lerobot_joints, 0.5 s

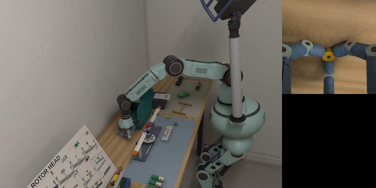R joints -33 60 60 -6 54 -30, 521 364 2, 0 0 -100, 41 91 0, 16, tips 0 -16 132, 14 8 132, -14 8 132. Torso joints 271. Base. Camera -67 1576 1040, 32 -81 -48, -94 -34 -6
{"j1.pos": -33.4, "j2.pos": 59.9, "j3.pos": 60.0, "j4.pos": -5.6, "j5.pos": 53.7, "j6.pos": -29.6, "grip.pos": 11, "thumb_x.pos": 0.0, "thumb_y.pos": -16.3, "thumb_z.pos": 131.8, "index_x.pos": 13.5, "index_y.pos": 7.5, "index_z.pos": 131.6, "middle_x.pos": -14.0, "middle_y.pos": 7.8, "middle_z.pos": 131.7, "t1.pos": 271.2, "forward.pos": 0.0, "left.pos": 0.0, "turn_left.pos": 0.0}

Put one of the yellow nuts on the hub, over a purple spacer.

{"j1.pos": -35.2, "j2.pos": 56.0, "j3.pos": 57.9, "j4.pos": -4.8, "j5.pos": 59.5, "j6.pos": -43.5, "grip.pos": 1, "thumb_x.pos": 0.0, "thumb_y.pos": -12.3, "thumb_z.pos": 129.2, "index_x.pos": 6.9, "index_y.pos": 3.8, "index_z.pos": 127.4, "middle_x.pos": -7.9, "middle_y.pos": 4.7, "middle_z.pos": 128.4, "t1.pos": 271.3, "forward.pos": 0.0, "left.pos": 0.0, "turn_left.pos": 0.0}
